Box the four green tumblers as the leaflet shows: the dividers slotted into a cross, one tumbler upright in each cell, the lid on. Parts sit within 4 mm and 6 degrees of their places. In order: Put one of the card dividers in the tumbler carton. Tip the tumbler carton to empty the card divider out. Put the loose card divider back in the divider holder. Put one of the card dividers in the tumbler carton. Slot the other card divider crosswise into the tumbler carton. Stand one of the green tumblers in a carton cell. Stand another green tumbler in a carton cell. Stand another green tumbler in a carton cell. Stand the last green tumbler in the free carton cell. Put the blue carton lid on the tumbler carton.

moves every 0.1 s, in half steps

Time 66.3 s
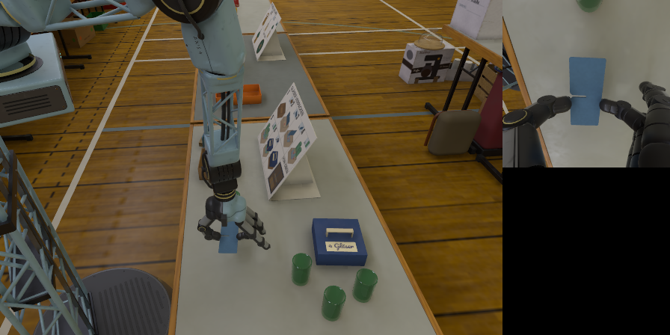C538 R482704427501600500600499492045t500464658i530600673m500532661r470611668e479523398

R495464570500564500500e494490489
R499464571500564500500e494494487
R497464571502564500500
R497464571502564500500
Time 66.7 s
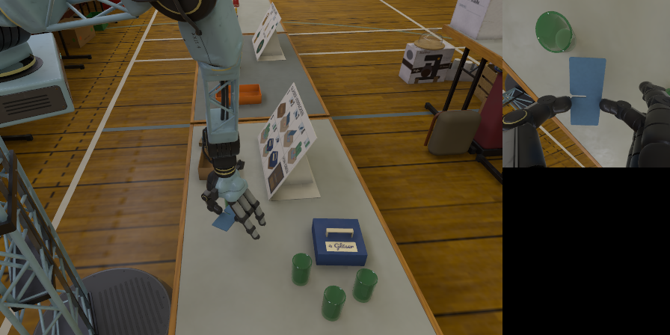C538 R481697442501600499584499446045t500464658i530600673m500532661r470611668e478522396

R497464571500564500500
R497466571500564500500e500506498
R497474569500564500500e503516496
R496486564502564500500
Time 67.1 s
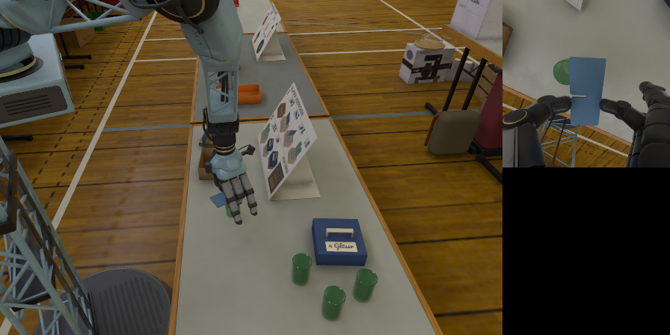C538 R481690455500600499554499416045t500464658i530600673m500532661r470611668e478523396

R497502558502562500500
R499516551500558500500
R499524538500548500500e510552502
R499526528502536498500
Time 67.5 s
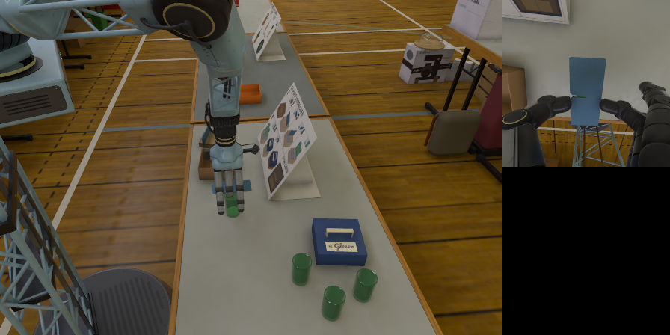C538 R480692468499600499508499400045t500464658i530600673m500532661r470611668e480532397

R499520516502524498500
R499514508500514500500
R501506504500506500500
R500504502
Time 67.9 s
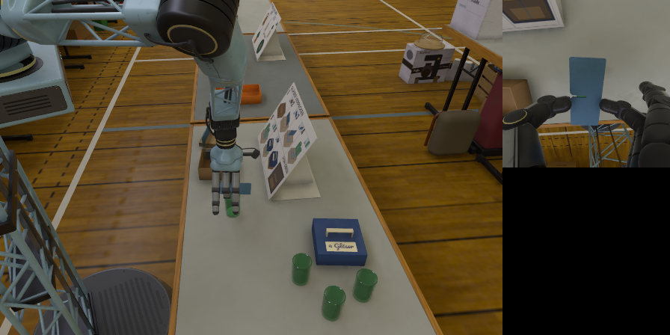C538 R480695470500600499495499400045t500464658i530600673m500532661r470611668e481537397

hold
hold
hold
R500510500
R500520500500502500500
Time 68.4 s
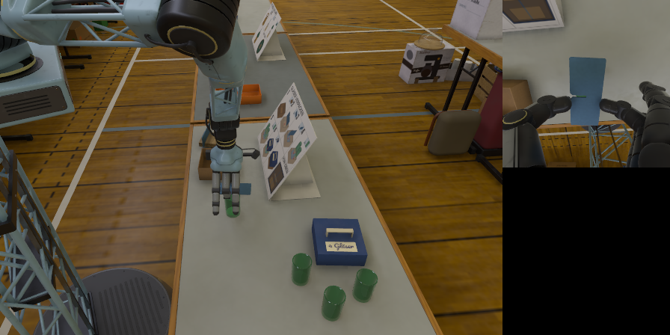C538 R480696470500600499496499400045t500464658i530600673m500532661r470611668e481538397

R500524500
R502522498
R500518498
R500514500
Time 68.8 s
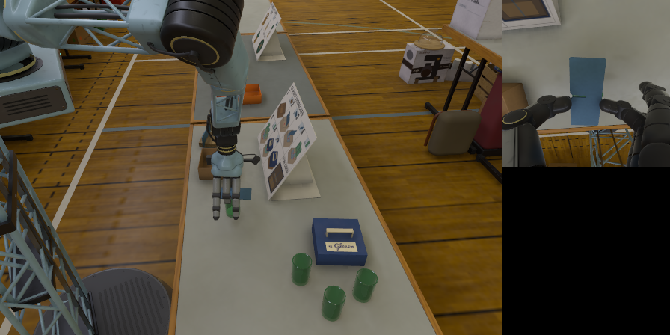C538 R480701470500600499495499400045t500464658i530600673m500532661r470611668e481542398

hold
hold
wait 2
Rt500502499m500497499
R500496500t500499500m500499500
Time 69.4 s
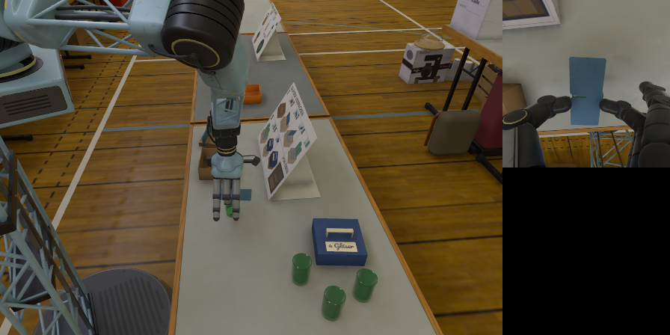C538 R480702470500600499495499400045t500464658i530600673m500532661r470611668e482543398

R500494500t500499501m500501500
R500494500t500499502
Rt500499503i500503498m500503500r500502499
Rt500497506i500513493m500506505r500508494
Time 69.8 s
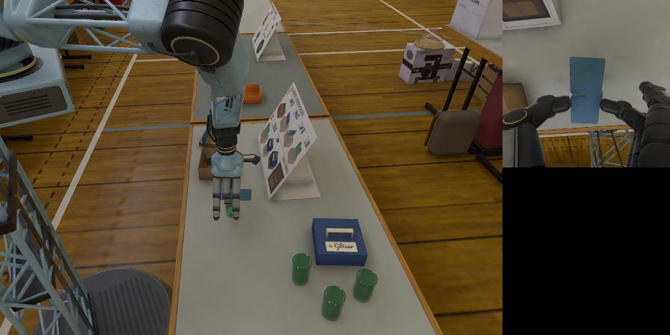C538 R480701470500600499495499400047t500463660i530600673m500533661r470611668e481542398

Rt500498503i500518489r500510492
Rt500499500
R500498500i500512491r500508493
R500490500t500500499i500509493r500505496
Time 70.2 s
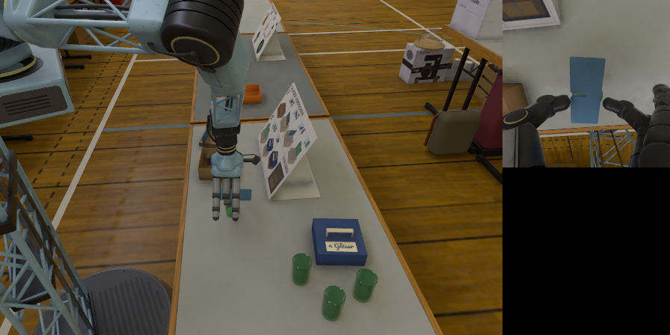C538 R480701470500600499495499400054t500461662i530618662m500538665r470619662e481541398

R498476502r500505496
R498456502t500499501r500505496e494466491
R500444500e490454486
R500452498i500501499
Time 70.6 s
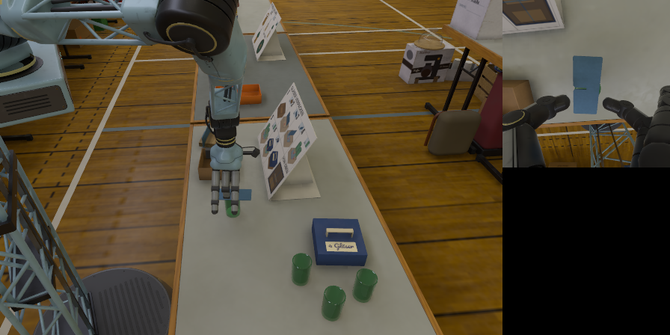C538 R480692470500600499495499400055t500460663i530624658m500538665r470624658e480535396

R500468500
R500484500
hold
hold
